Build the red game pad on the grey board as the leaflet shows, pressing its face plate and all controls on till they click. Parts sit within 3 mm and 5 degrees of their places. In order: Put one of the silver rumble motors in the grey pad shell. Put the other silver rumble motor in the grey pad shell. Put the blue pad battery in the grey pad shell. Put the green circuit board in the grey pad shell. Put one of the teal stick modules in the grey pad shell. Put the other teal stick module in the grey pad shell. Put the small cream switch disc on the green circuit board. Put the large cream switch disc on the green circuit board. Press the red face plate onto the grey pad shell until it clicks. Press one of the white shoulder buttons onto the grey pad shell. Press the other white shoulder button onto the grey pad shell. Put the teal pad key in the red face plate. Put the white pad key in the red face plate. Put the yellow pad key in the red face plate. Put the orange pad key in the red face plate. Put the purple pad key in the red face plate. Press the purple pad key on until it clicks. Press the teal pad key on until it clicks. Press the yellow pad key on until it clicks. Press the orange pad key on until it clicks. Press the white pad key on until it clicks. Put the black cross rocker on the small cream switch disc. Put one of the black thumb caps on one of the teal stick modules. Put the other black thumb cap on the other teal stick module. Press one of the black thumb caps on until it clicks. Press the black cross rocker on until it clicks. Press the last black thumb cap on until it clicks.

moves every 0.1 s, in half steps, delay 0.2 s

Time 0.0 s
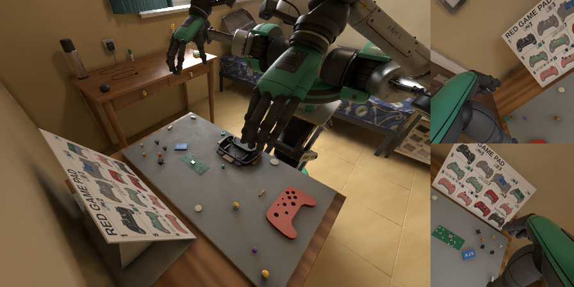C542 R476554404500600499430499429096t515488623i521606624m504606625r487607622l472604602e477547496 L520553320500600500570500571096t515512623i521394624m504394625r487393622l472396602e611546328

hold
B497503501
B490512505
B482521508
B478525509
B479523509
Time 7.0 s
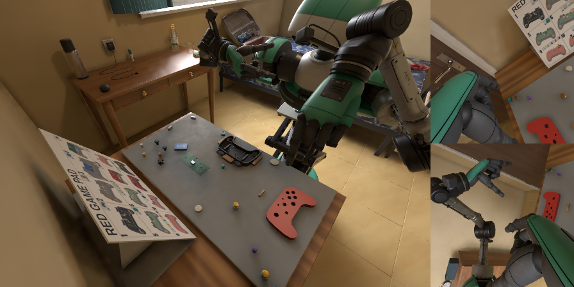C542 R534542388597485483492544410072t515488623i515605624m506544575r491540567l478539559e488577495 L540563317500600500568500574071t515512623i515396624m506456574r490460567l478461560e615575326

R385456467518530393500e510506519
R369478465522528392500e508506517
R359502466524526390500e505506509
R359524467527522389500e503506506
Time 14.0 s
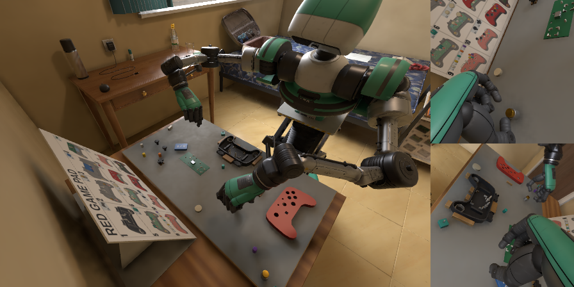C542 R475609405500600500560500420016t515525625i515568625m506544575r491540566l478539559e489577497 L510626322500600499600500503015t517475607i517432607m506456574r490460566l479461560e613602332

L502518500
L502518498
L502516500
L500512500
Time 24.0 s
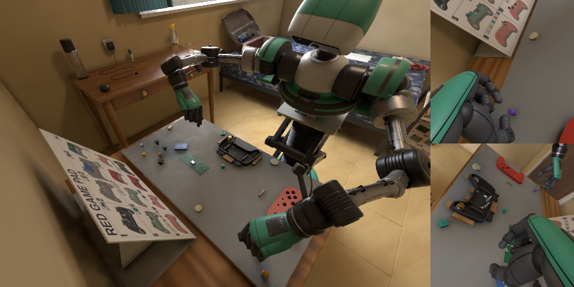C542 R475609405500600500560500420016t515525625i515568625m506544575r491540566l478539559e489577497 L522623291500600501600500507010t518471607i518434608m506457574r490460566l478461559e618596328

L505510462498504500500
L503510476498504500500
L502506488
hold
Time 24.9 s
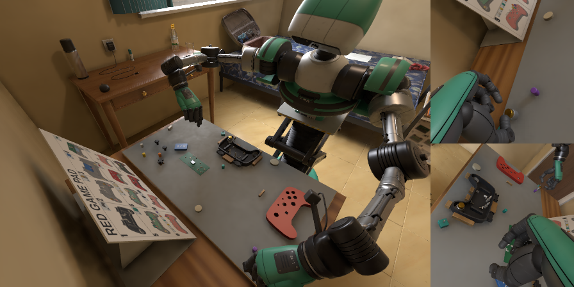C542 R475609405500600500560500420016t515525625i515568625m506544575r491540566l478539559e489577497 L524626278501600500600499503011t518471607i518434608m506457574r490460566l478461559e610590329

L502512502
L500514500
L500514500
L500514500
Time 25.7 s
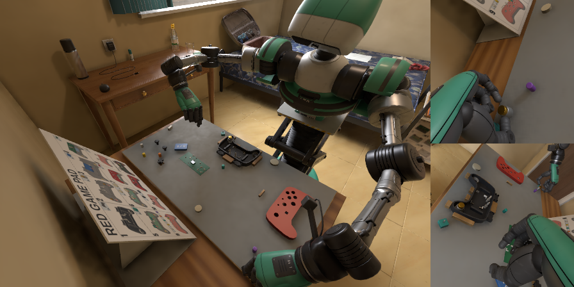C542 R475609405500600500560500420016t515525625i515568625m506544575r491540566l478539559e489577497 L524632278501600500600499503014t517474607i517432608m506457574r490460566l478461559e610592330

hold
hold
Lt501497500i501503500
Lt501495500i501505500
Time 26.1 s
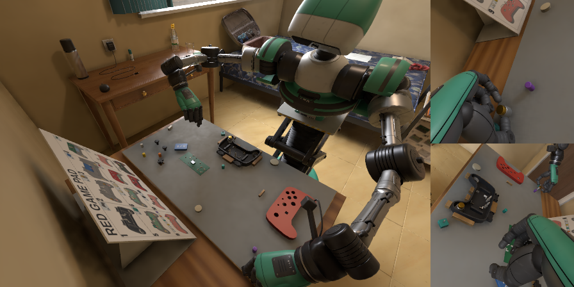C542 R475609405500600500560500420016t515525625i515568625m506544575r491540566l478539559e489577497 L524632278501600500600499503014t517474607i517432608m506457574r490460566l478461559e611593330

Li501505500
Li500505500
Li500505500
Lt500499500i501505500
Lt500498500i501506500
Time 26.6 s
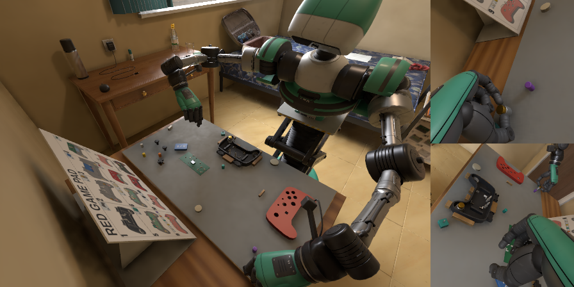C542 R475609405500600500560500420016t515525625i515568625m506544575r491540566l478539559e489577497 L524632278501600500600499503006t518469607i518438608m506457574r490460566l478461559e611593330

Lt500500499i500502499
Lt500498498i500503498m500500498r500500498l501500498
Li500503497m500500497r500500497
L500498500t500495498i501504498m500500497l501500497
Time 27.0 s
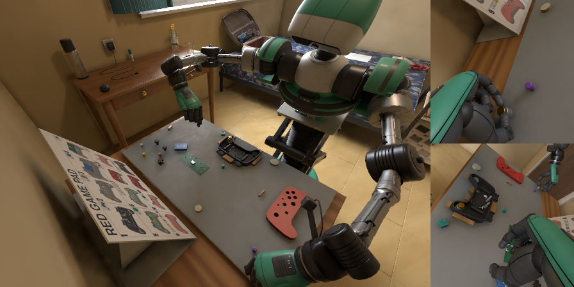C542 R475609405500600500560500420016t515525625i515568625m506544575r491540566l478539559e489577497 L524632278501600500600499503005t518469607i518441609m506457574r490460566l478461559e610593330

L500492500i501505498m500500497r500500497
L500482500t500496498m500500497r500500497l500500498
L500472500m500500497l500500498
L502464502
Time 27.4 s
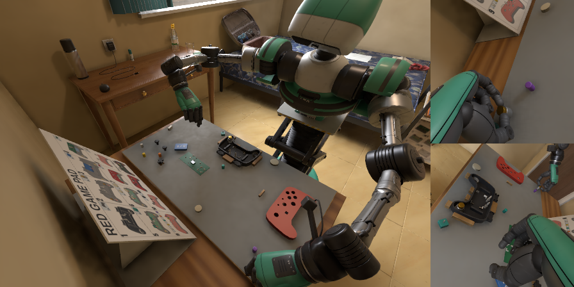C542 R475609405500600500560500420016t515525625i515568625m506544575r491540566l478539559e489577497 L524632278501600500600499503005t518468607i518440609m507457571r490460563l479461557e610593330

L501460508m500499498r500499498l500499498
L501460520
L505468551e542514487
L510478580e558528487
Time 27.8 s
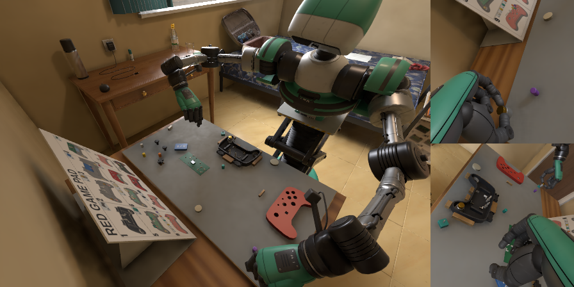C542 R475609405500600500560500420016t515525625i515568625m506544575r491540566l478539559e489577497 L524625279501600500600499503005t518468607i518440609m507456568r490460560l479460554e611590329

L512488596e557532493
L513490603
L512494606
L510496606
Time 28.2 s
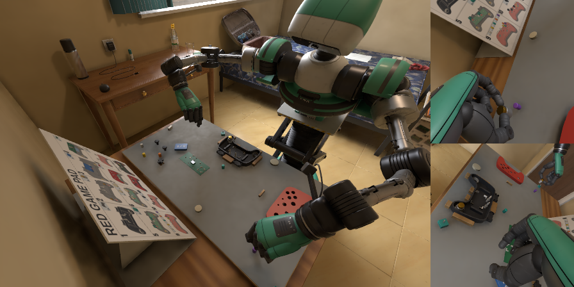C542 R475609405500600500560500420016t515525625i515568625m506544575r491540566l478539559e489577497 L525620291500600499600500503005t518468607i518440609m507456567r490459559l478460553e621595327

L511498604
L513498605
L513498605
L511500604
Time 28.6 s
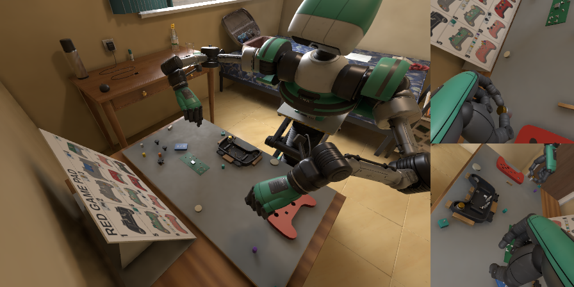C542 R475609405500600500560500420016t515525625i515568625m506544575r491540566l478539559e489577497 L527618314500600499600500504005t518468607i518440609m507456567r490459559l478460553e629600327

L511502604
L511502604
L511502604e487508506
L511502602e481506506
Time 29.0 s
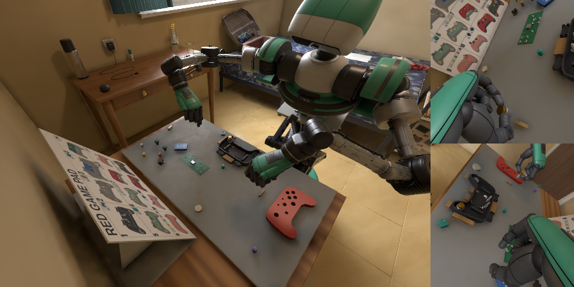C542 R475609405500600500560500420016t515525625i515568625m506544575r491540566l478539559e489577497 L529618339500600499600500504005t518468607i518440609m507456567r490459559l478460553e630603328

L511506602
L511510600
L509510586
L507512569
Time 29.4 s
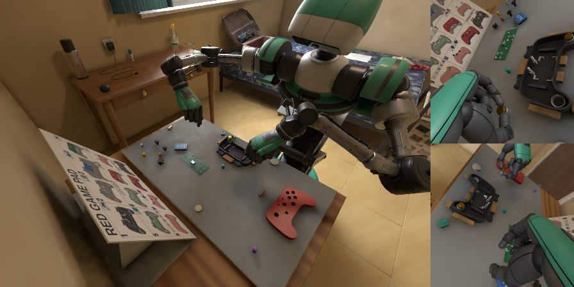C542 R475609405500600500560500420016t515525625i515568625m506544575r491540566l478539559e489577497 L532620362500600499600500504005t518468607i518440609m507456567r490459559l478460553e626606330

L506514547
L505518527
L502518512t500497499i501506497r500499500
L499514504
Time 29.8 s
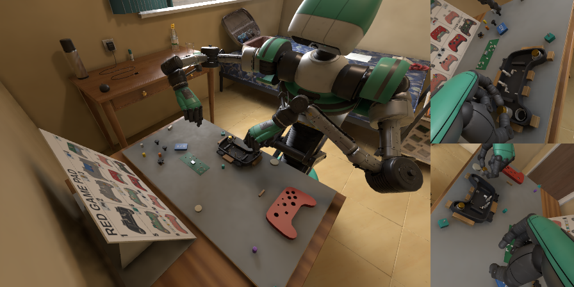C542 R475609405500600500560500420016t515525625i515568625m506544575r491540566l478539559e489577497 L533622377500600499600500504005t518468607i518440609m507456567r490459559l478460553e620609333

L500508498
hold
hold
hold
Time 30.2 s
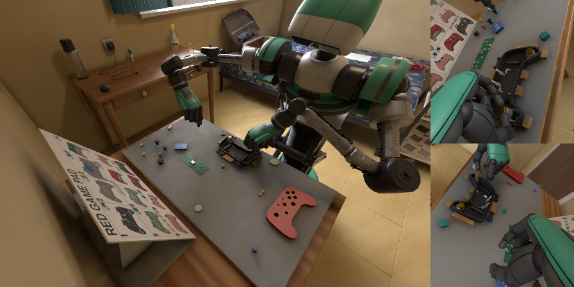C542 R475609405500600500560500420016t515525625i515568625m506544575r491540566l478539559e489577497 L533626379500600499600500504005t518469607i518441609m507456567r490458559l478460553e621610333

L500504502
L500510502
L500512502
L500510502
L500506500
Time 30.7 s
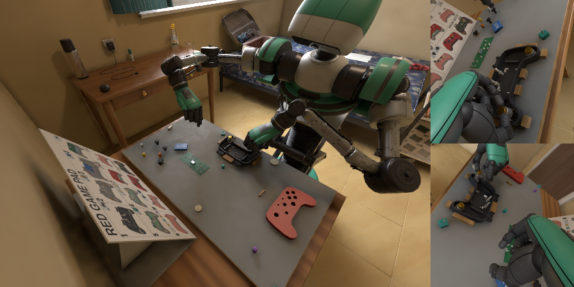C542 R475609405500600500560500420016t515525625i515568625m506544575r491540566l478539559e489577497 L533626379500600500600500504005t518469607i518441609m507456567r490458559l478460553e621611334

L500506500
L502506500
L502506500
L500506500
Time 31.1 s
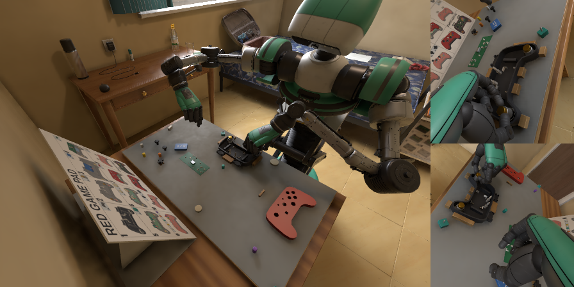C542 R475609405500600500560500420016t515525625i515568625m506544575r491540566l478539559e489577497 L533628379500600500600500504005t518469607i518441609m507456567r490458559l478460553e622612334

L500506500
hold
hold
hold
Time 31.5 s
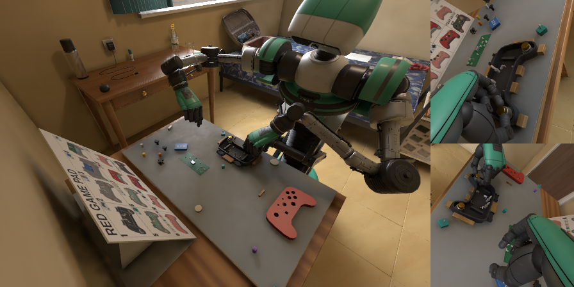C542 R475609405500600500560500420016t515525625i515568625m506544575r491540566l478539559e489577497 L533630379500600500600500504005t518469607i518441609m507456567r490458559l478460553e623612334

R496502497500494500500t500495500i500505500 Lt500498499i501503498
R491504493500488500500t500489500i500511500 Lt499500500i500501500
R485506490500482500500t500484500i500515500 Lt500501500i500499500
R481506489500478500500i500512500 Lt500502500i499498500
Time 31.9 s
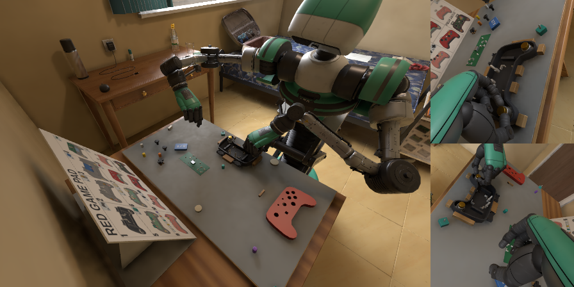C542 R474609405500600500563500422019t515523625i515571625m506544575r491540566l478539559e489577497 L533630379500600499600500503005t518469607i518441609m507456567r490458559l478460553e623612334

R479508487500474500500i500507500 Lt501503501i500497500
R478512485500470500500 Lt500504500i499494500m500500502r500500502l500500502
R474514482500466502500 Lt500501499i500495499m500501505
R474514482500464502500 L500498500
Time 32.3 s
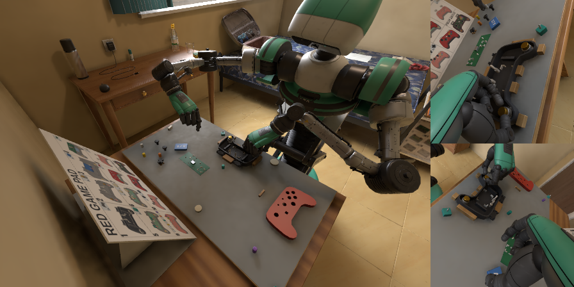C542 R471611402500600500574500432039t515509625i515584625m506544575r491540566l478539559e486579489 L533630379500600499600500504008t518470608i518439609m507456567r490458559l478460553e623612334

R474514482502464502500 L500490500i500500499m500500505r500500502l500500502
R476516485502464500500 L500480498
R478518485500464500500e498494435 L503468494500508500500r500500502
R478518485500464502500 L504460484500518500500r500500502l500500502
